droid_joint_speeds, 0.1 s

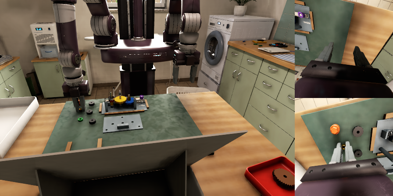R joints 24 26 40 105 0 9 -23, 342 -312 26, 0 0 -100, 0 100 0, 14. L joints -9 13 26 113 0 29 9, 380 136 148, 0 0 -100, 0 100 0, 65. Torso joints 792. Base. Camera 1026 -135 444, -86 15 -49, 17 99 1

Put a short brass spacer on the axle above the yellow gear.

[-0.08, -0.32, -0.09, 0.23, 0.00, 0.18, 0.08, 1.00, 0.01, -0.01, 0.00, 0.01, 0.00, -0.01, -0.01, 0.31, 0.001, 0.000, 0.000, 0.00]
